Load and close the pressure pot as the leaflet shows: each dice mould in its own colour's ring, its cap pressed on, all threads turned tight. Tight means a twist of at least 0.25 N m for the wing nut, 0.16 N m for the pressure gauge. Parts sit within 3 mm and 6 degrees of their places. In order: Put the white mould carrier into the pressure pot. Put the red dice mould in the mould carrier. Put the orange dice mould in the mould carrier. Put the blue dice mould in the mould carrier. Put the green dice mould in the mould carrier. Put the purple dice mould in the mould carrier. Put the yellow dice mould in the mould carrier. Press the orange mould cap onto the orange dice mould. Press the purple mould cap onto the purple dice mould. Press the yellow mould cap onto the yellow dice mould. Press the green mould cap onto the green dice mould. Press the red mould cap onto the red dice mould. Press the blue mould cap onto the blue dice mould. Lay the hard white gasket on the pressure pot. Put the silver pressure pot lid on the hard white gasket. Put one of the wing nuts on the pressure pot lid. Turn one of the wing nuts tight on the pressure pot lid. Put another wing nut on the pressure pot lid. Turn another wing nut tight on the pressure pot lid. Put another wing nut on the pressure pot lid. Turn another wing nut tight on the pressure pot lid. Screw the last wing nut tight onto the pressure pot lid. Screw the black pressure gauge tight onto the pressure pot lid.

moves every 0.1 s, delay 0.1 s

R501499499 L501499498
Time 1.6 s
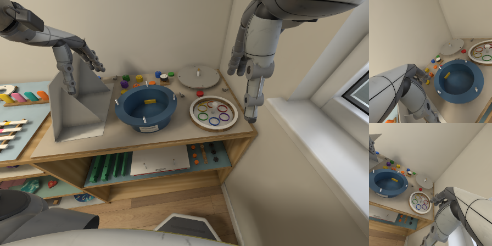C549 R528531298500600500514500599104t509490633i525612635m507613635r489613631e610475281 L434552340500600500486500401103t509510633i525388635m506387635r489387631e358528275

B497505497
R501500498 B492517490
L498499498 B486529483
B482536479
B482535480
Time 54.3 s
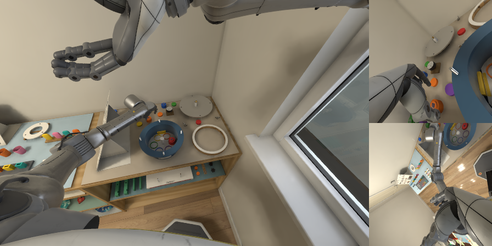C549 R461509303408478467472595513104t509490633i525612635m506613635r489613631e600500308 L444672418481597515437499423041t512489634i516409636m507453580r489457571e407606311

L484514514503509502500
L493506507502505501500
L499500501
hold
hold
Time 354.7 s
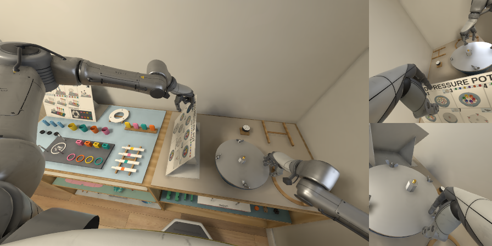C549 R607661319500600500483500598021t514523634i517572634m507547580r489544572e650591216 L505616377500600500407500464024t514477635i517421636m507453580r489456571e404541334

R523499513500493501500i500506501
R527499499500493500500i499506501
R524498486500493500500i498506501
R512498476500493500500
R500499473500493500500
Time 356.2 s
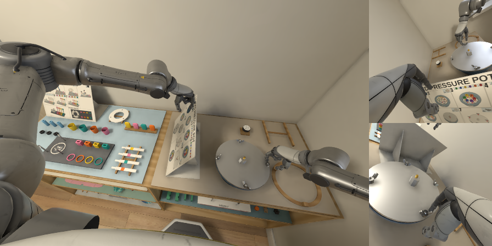C549 R616662324500600500444500583025t514523634i517580636m506547580r489544572e658569231 L506616377500600500407500465024t514477635i517421636m507453580r489456571e404541333

R505498475500493500500
R491498477499493500500i500494500
R480499485499493500500i501493500
R474500497500493500500i502493500
R476501509499493500500i502494499
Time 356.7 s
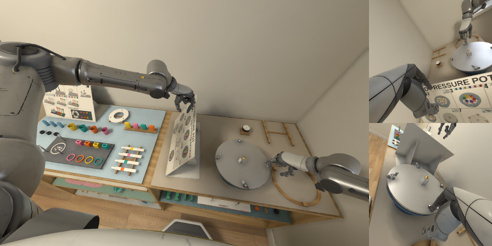C549 R615661315500600500434500575024t514523634i515579635m506547580r489544572e659560230 L505616377500600500406500465024t514477635i517421636m507453580r489456571e403541333

R485499521499492500500
R499499525500492500500i500503500
R513500523500493500500i499506501
R523499512500493500500i499506501
R526498500500493499500i498505501
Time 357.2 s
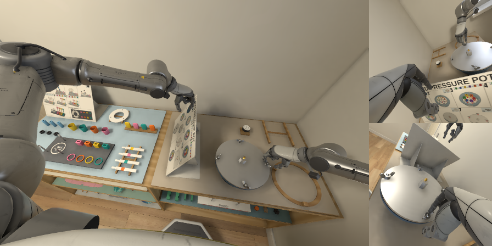C549 R614662325499600500424500566023t514523634i517578635m506547580r489544572e659563241 L506616377500600500407500464024t514477635i517421636m507453580r489456571e404541333

R520497486500493499500
R510498476500493500500i499498500
R496499475500493500500i500495500
R484499480499493500500i501493500
R475500492499492500500i502493499
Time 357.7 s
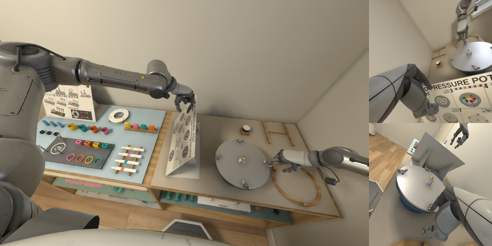C549 R618661317500600501416499554025t514523634i515582636m506547580r489544572e659558237 L505616376500600500406500465024t514477635i517421636m507453580r489456571e403541333

R473501504499492500500
R481500518499492500500
R493499526500492500500
R508499525500493500500i499505501
R519499518500493500500i499505501
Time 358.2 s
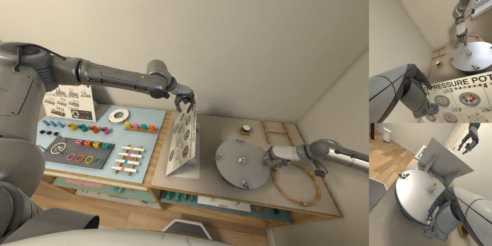C549 R612662324500600500409500542022t514523634i517574635m506547580r489544572e658564244 L505616377500600500407500464024t514477635i517421636m507453580r489456571e404541333

R524499505500493500500i499504501
R523498492500493499500i499500500e500499501
R512499482500493499500e502493495
R501499478500494500500i500494499
R497499484500496500500i501493499
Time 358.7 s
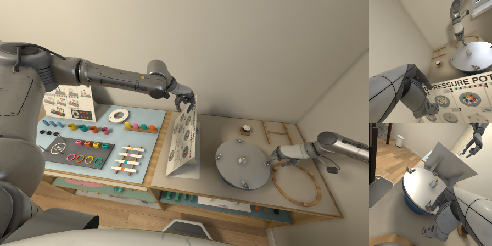C549 R622662323500600501405500530026t514523634i514584636m506547580r489544572e657565245 L505616376500600500406500465024t514477635i517421636m507453580r489456571e404541333

R495500490
Ri502495500
Ri502495500
Ri502495500
R497495497t501503500
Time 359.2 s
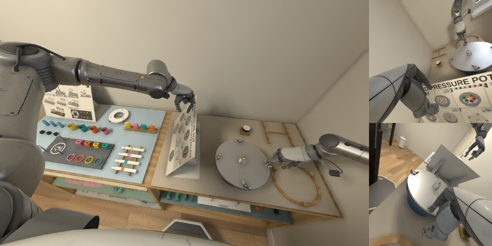C549 R621662321500600501404499529024t514523634i515580635m506547580r489544572e658564243 L505616376500600500407500465024t514477635i517421636m507453580r489456571e404541333

R494487498t501505500i501493500
R484486504t501505500
R472493511t501505500i500496500
R471504512t501504500i500495500
R484512507t500502500i500498500
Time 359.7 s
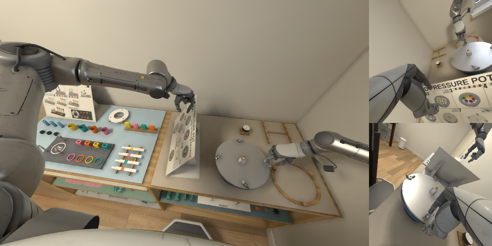C549 R613658324500600500404500528015t515529634i516573635m506547580r489544572e657563246 L505616377500600501407500465024t514477635i517421636m507453580r489456571e404541334

R494512502500500500500t500506499i500494499m500500498r500500498
Rt500502500i499498500m501500500r501500500
R500500498t500503499i500496499r501500500
Rt500499500i500501500m500500501r500500501
hold
